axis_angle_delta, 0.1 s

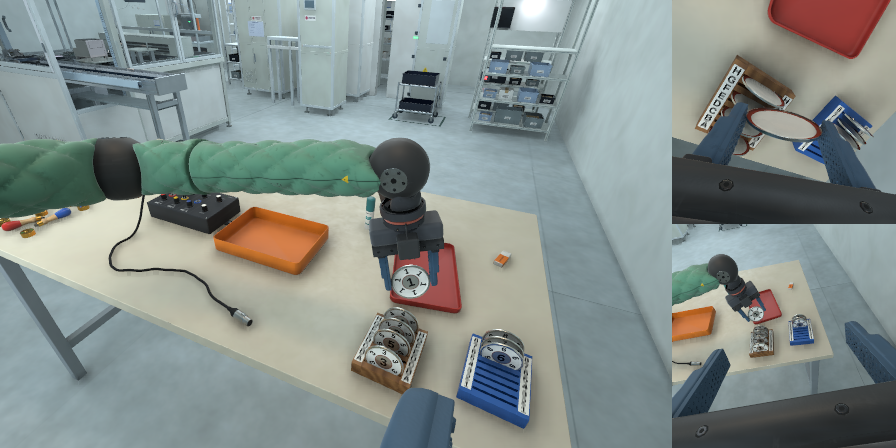R 626 -251 1266, 78 45 -43, 53 -84 8, 110. L 923 78 938, 16 -16 -98, 79 -58 22, 67. Camera 565 -213 1333, 47 70 -54, 84 -55 2

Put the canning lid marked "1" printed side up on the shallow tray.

right position: 0.0 0.0 0.0; rotation: -0.02 -0.97 0.24 0.1
left position: 4.0 2.2 -0.5; rotation: -0.63 0.10 0.77 15.7; gripper: 6.3
